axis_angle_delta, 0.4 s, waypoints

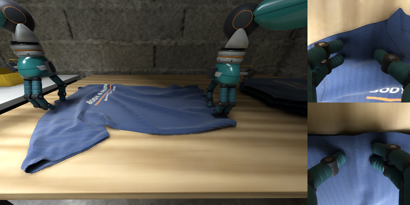R 498 -205 18, -1 1 -100, -100 -1 1, 33, tips 0 -26 145, 12 25 146, -12 24 146. L 516 350 32, -1 0 -100, 100 0 -1, 41, tips 0 30 145, 12 -29 147, -12 -29 147. Base. Head 0 28. Camera 194 0 199, 88 0 -47, 0 -100 0

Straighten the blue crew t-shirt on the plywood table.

right position: 0.0 -0.1 -0.2; rotation: -0.88 0.17 -0.44 0.1; gripper: 3.4; thumb: 0.0 0.0 0.0; index: 0.0 0.1 0.0; middle: 0.0 0.0 0.0
left position: 0.1 -0.2 -1.3; gripper: 4.2; thumb: 0.0 0.1 0.0; index: 0.0 0.0 0.0; middle: 0.0 0.0 0.0
base: 0.0 0.0 0.0
